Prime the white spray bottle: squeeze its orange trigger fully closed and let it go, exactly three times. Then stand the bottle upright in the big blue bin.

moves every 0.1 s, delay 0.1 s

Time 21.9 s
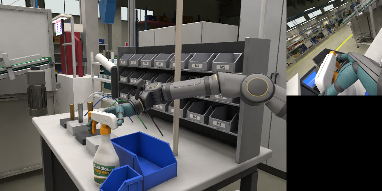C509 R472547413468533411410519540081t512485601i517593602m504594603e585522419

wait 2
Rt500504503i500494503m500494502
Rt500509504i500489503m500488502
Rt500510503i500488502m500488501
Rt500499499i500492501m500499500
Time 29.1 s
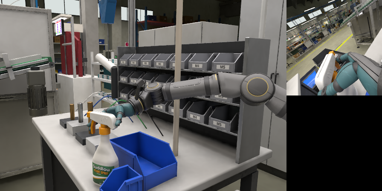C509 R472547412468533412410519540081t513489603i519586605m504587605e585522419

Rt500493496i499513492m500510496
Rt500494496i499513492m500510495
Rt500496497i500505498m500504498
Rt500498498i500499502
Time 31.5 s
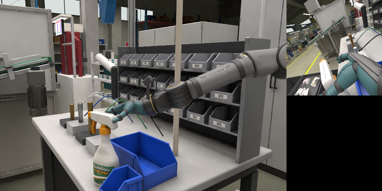C509 R476542414416539463464511593081t513483599i518595601m503596602e600500408

R501497493504526500500
R501498493504526501500
R500498493504525501500
R500498493504525501500
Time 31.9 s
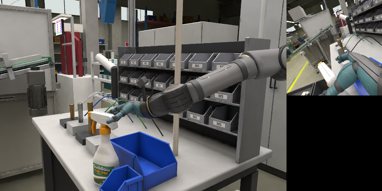C509 R476541413409540489491507599081t513483599i518595601m503596602e597501403

R499498494503525500500
R498499493503525500500
R498499494503525500500
R497500494504524500500
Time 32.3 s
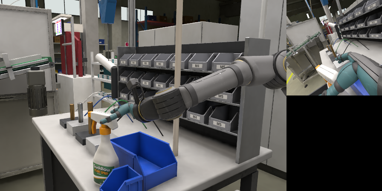C509 R475541412409539514517504598081t513483599i518595601m503596602e589506398

R496501496504522501500
R494502497503519501500
R494502498502515501500
R495502499502510500500
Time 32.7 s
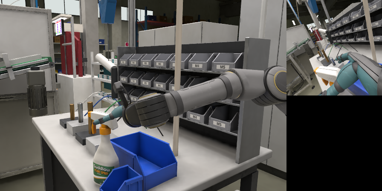C509 R474541411415538536540501592081t513483599i518595601m503596602e580516391

hold
hold
R500500500500501500500
hold
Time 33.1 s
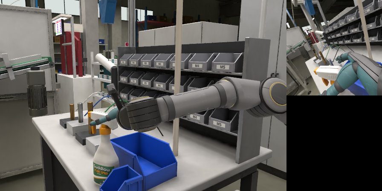C509 R473542411418538542545499589081t513483599i518595601m503596602e576522387

hold
hold
Ri500494503m500497502
Rt500503502i500492504m500495503
Rm500495503
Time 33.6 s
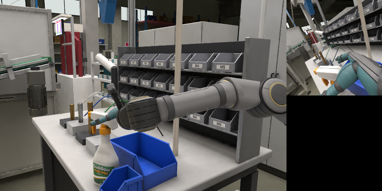C509 R473542411418538542546500589081t513483600i518593603m503595603e576522387

Rt500503502i500494502m500494502
Rt500505503m500494501
Rt500505502i500494500m500495500
Rt500506502i500495500m500495500
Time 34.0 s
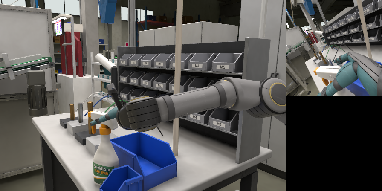C509 R473542411418538542546500589081t513486602i518586605m503588605e576522387

Rt500506502i500496500m500495500
Rt500506501i500495500m500495500
Ri500495500m500495500
Rt500504500i500496500m500495500
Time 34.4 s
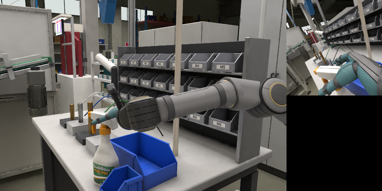C509 R473542411418538542546500589072t513495605i517578605m503582605e576522387

Rt500504500i500495500m500495500
Rt500505500i500495500m500495500
Rt500504500i500495500m500495500
Rt500504500i500495500m500495500
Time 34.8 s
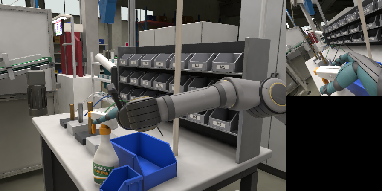C509 R473542411418538542546500589061t513500605i517572605m503575605e576522387

Rt500504500i500495500m500495500
Rt500504500i500495500m500495500
Rt500504500i500495500m500495500
Rt500504500i500495500m500495500
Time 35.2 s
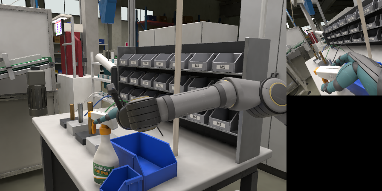C509 R473542411418538542546500589051t513505605i517566605m504569605e576522387

Rt500504500i500495500m500495500
Rt500504500i500495500m500495500
Rt500505500i500495500m500495500
Rt500505500i500495500m500495500
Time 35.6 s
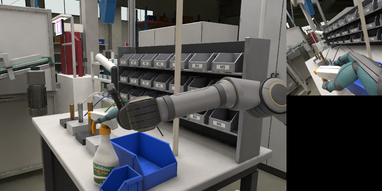C509 R473542411418538542546500589040t513509605i517560605m504563605e576522387

Rt500505500i500495500m500495500
Rt500505500i500495500m500495500
Rt500505500i500499500m500495500
Rt500505500m500495500
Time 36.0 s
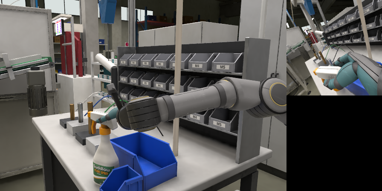C509 R473542411418538542546500589028t513515605i517555606m504557605e576522387

Rt500505500m500495500
Rt500506500m500497500
Rt500506500m500501500
Rt500505499i500496499m500498499
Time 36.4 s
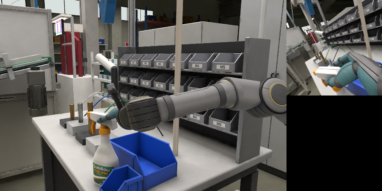C509 R473541411418538542546500589022t513520605i517556606m504554606e576522387

Rt500510498i500492498m500494498
Rt501515495i500488496m500491496
Rt501516495
Rt502518495i500489497m500491497
hold
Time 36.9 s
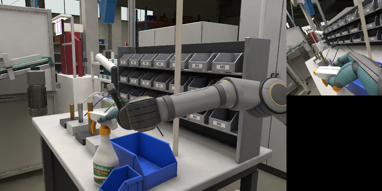C509 R473542411418538542546500589019t513521604i518553605m503553605e576522387

hold
hold
R500492500
R500485500
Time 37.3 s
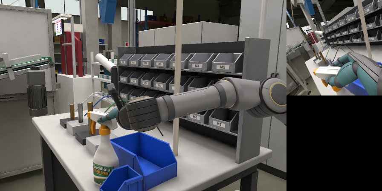C509 R473542411418538542546500589019t513521605i518552605m503553605e576522387

R500475500
R501470500
R501475500
R501484500
